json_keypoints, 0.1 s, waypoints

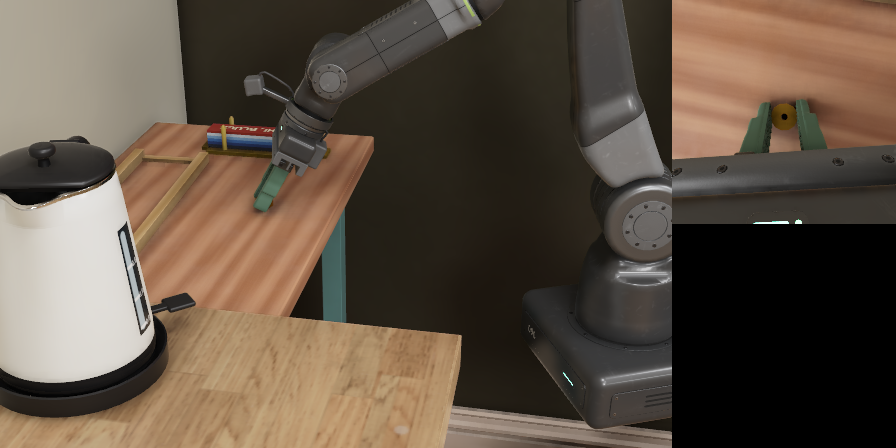R 550 -195 16, 48 -9 -87, -18 -98 0, 24. Camera 743 1129 620, -20 -88 -44, -97 23 -2
{"arm": {"points": [492.8, -184.2, 120.8, 554.2, -173.4, 16.0, 546.4, -216.6, 16.1]}}

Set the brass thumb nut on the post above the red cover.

{"arm": {"points": [492.9, -185.1, 148.1, 552.2, -185.8, 43.3, 548.4, -206.2, 43.4]}}
